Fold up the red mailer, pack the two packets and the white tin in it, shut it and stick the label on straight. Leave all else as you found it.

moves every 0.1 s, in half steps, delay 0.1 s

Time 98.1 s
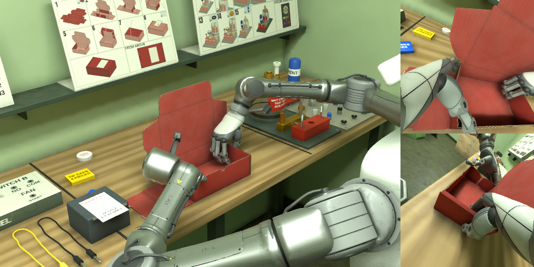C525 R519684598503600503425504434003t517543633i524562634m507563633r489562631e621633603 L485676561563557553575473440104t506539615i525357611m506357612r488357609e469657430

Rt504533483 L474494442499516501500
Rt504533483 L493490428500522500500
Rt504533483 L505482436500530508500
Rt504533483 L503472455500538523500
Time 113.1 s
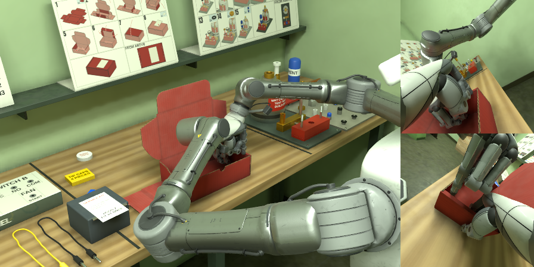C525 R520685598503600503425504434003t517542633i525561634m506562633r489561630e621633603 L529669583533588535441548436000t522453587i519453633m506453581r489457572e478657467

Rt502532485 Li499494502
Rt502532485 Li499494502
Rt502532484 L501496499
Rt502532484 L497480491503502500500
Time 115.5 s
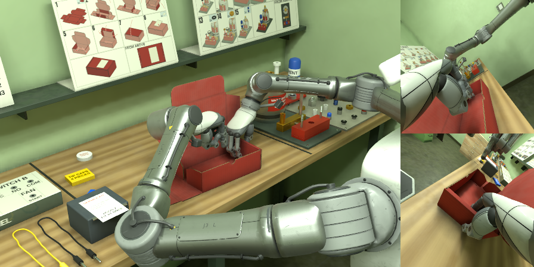C525 R530685608502600503428503430003t517543633i524563635m506562633r489559629e629632605 L512656568534587535439549438000t522452587i519449635m506453581r489457572e471651454

R500500497499512501500t500501500i496499500m501500500r500499500 L436500481491498506500
R501498496499512501500t500501500i496500500m500499500r500499500 L436500481491498506500
R500496497499510501500t500501499i499501500m500500499r500500499 L436500481491498508500
R501496499499510501500i499501500m500500499r500499499 L438498480491498508500
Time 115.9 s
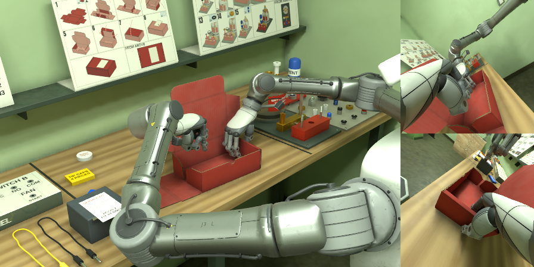C525 R530684608501600502423502437007t517540634i521563635m507562634r489560630e631632605 L497657564529591530438542434000t522452587i519448635m506453581r489457572e469647451

R501494496499512501500m500501500r500500499 L438500480491498508500e493474496
R501494496499512501500t500500499i499503500m500503500r500502500 L436500481491498508500e494474497
R501494496499512501500t499493500i500508500m500508501r500507500 L438500483493498507500e496478504
R500494497500510500500t499495500i500505500m500504501 L438500483493498507500
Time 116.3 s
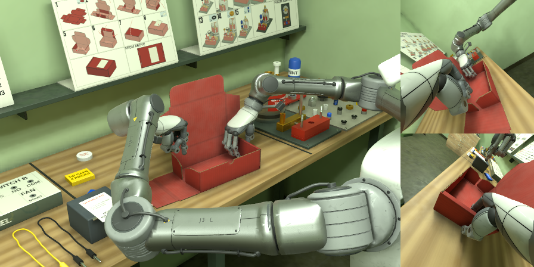C525 R529684607501600500418501443010t517538633i521565635m507565633r489563630e633632605 L483657560524594525437535431000t522452587i519448635m506453581r489457572e468642449

R500496497500508500500t499492500i501507500m500506501r500508501 L439500481491498508500
R499496496t499495501i502505501m500504501 L439498481491498508500
Rt499493501i502508501m500507501r500507501 L438500483491498508500
R499498496501500499500i503505501r500504501 L452500485494498506500
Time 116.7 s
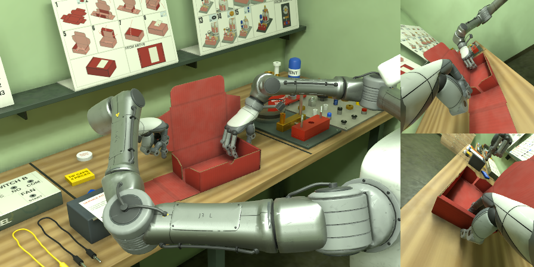C525 R529683607501600500415501447027t515530634i522574635m507572635r489572631e634632606 L469657556518596520436527428000t522452587i519448635m506453581r489457572e467638450

R499498496t499494500i502507500m500507500r500506500 L479498493
R500498494501500499500t500498500i501503500m500503500r500502500
R500498494t499495500i500505500m500504500r500505500 L503498497500500503500
R500500494501500499500t500497500i500502500r500503500
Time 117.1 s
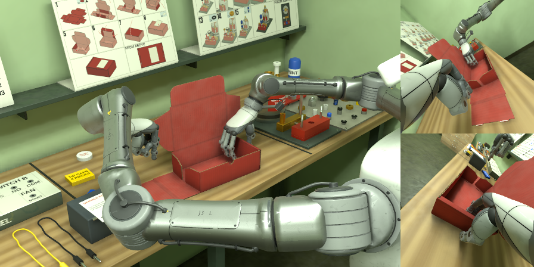C525 R529683606502600501415502447039t514524634i525581636m507579635r488578631e634632605 L464657555517597518436525427000t522452587i519448635m506453581r489457572e467636451

R497500494t499494500i500505500m500505500r500506500
R497498494t500497500i500503500m500503500r500503500
R500498494501500499500t499495500i500505500m500505500r500505500
R501502496t499494500i500506500m500506500r500506500 L503498500
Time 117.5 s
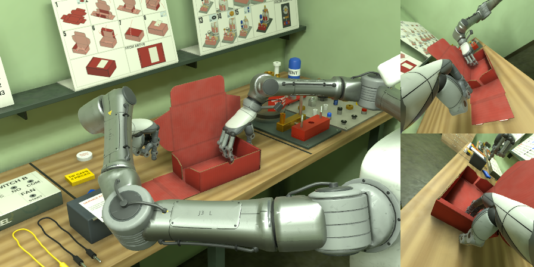C525 R528683605503600501415503447049t513519634i525586636m507584635r488583631e633632605 L464658555516597518436524427000t522452587i519448635m506453581r489457572e467636450

R500510497501500499500
R500516497i500501500m500502500
R500518497501500499500i500499500
R501522499
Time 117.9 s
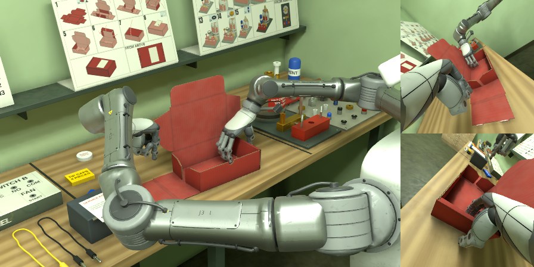C525 R528684605503600502415504447059t513514634i525589635m507588635r488589631e632632605 L464657555516597518436524427000t522452587i519448635m506453581r489457572e467636451

R503522500501500496500
Rm499502501
hold
hold
Ri500502501
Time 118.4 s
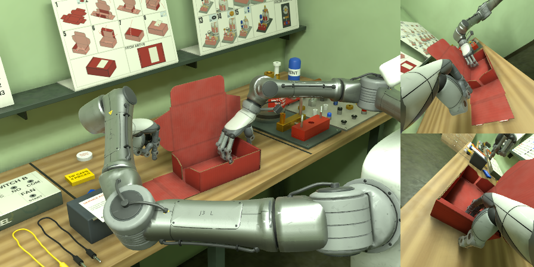C525 R527685605502600501415503447058t512513634i525588635m506587635r488589631e632633605 L464657555516597518436524427000t522452587i519448635m506453581r489457572e467636451

Rm500503501
L500500503
Ri501503501m500504501
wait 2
Ri500503500 Lt500500502i499497501
Lt498502519i497482504
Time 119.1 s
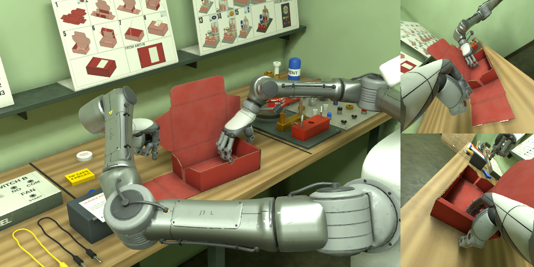C525 R527684605502600501415502447058t512513634i525588636m506588635r488589631e632633605 L464658555516597518436524427000t522452587i519448635m506453581r489457572e467636451

Rm500504501 Lt493519541i497461504
Ri500504501 Lt489543542i498450499
Lt489552524i500459496
hold
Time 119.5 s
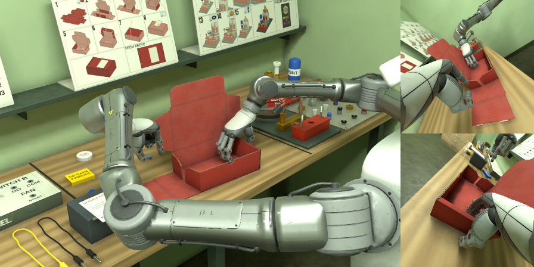C525 R527685605502600501415502447059t512513634i525588635m506588635r488589631e632633605 L464658555516597518436524427024t515472628i516411639m506453581r489457572e467636451

Lt497516498
Lt499506499
Ri499504500
L500506497500498500500t501496500i500504501
